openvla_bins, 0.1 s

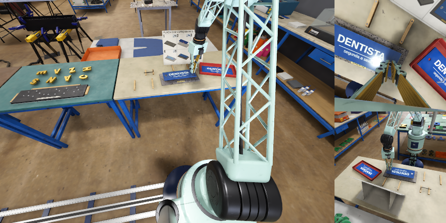R 235 -380 1024, 0 58 82, 89 -37 26, 9. Base. Camera 1565, 0 -58 -81

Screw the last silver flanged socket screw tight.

128 126 125 128 138 141 6 128 128 128
